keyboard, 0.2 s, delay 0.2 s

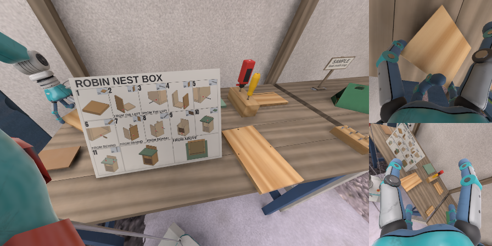R 452 -190 -7, -54 46 71, 82 6 58, 126, tips 0 -73 123, 72 0 123, 0 72 123, -72 0 123. L -497 343 451, 21 98 -6, 92 -22 -32, 67, tips 0 98 105, 63 0 123, 0 17 79, -64 0 124. Base. Head 35 42. Camera 1245, 0 67 74, 100 0 0

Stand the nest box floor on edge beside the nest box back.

L> d3 r5 s3 k1 q7 l4
